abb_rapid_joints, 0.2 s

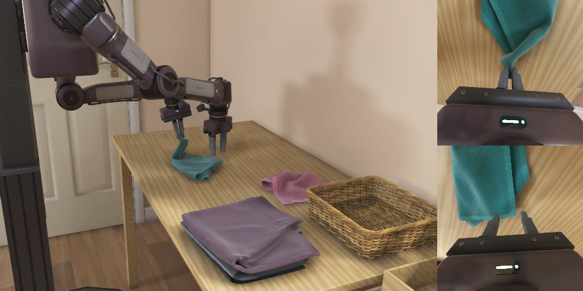R joints 43 -12 -29 36 -45 -74 -45, 553 37 67, 0 0 -100, 88 48 0, 48. L joints -4 0 -1 99 1 -86 -90, 471 221 80, 17 0 -99, -99 0 -17, 7. Torso joints 853. Base. Camera -70 -1390 623, 38 87 -33, 92 -40 1
T_ROB_R: MoveAbsJ [42.6,-11.8,-29.1,36.2,-45.4,-74.3,-45.0], vmax, fine, tool0;
T_ROB_R: g_MoveTo 47.6;
T_ROB_L: MoveAbsJ [-3.5,0.0,-0.9,99.0,1.1,-85.5,-90.5], vmax, fine, tool0;
T_ROB_L: g_MoveTo 7.0;
Set_torso [853.3];
Set_base [0.0,0.0,0.0];

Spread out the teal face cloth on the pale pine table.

T_ROB_R: MoveAbsJ [42.3,-11.4,-28.9,36.8,-45.9,-74.5,-44.8], vmax, fine, tool0;
T_ROB_L: MoveAbsJ [-3.7,0.1,-1.3,99.2,1.3,-85.5,-90.2], vmax, fine, tool0;
T_ROB_L: g_MoveTo 5.2;
Set_base [0.5,1.1,0.0];
